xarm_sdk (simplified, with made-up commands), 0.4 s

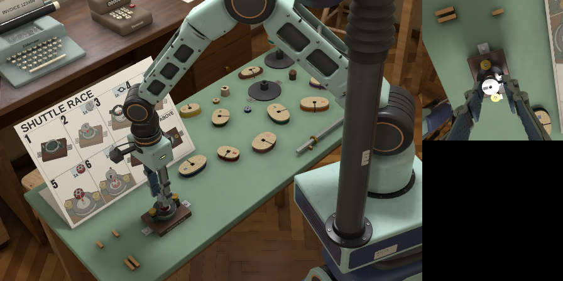R 294 433 90, 0 0 -100, 93 37 0, 36. Base. Camera -658 535 1042, 74 -19 -65, -33 -94 -10
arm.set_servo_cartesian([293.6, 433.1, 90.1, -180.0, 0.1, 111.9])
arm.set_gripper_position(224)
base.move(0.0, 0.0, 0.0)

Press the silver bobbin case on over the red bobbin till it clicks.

arm.set_servo_cartesian([293.7, 433.4, 87.6, -180.0, 0.1, 111.8])
arm.set_gripper_position(167)
base.move(0.0, -0.1, 0.0)
